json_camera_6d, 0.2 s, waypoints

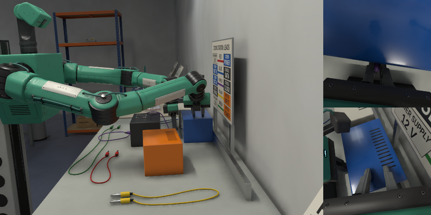R 164 29 1365, 15 62 77, 98 -1 -19, 28. L 62 98 1449, 10 98 17, -1 17 -98, 13. Base. Camera 1210, -4 -98 -18
{"right": {"position": [0.164, 0.029, 1.365], "rotation": [0.108, -0.787, 0.608, 0.982, -0.010, -0.187], "gripper": 0.028}, "left": {"position": [0.062, 0.098, 1.449], "rotation": [0.994, -0.102, -0.027, -0.009, 0.173, -0.985], "gripper": 0.013}, "base": [0.000, 0.000, 0.000]}

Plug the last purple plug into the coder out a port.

{"right": {"position": [0.163, 0.044, 1.368], "rotation": [0.111, -0.772, 0.625, 0.983, -0.006, -0.183], "gripper": 0.030}, "left": {"position": [0.069, 0.097, 1.450], "rotation": [0.994, -0.102, -0.024, -0.006, 0.174, -0.985], "gripper": 0.000}, "base": [0.000, 0.000, 0.000]}
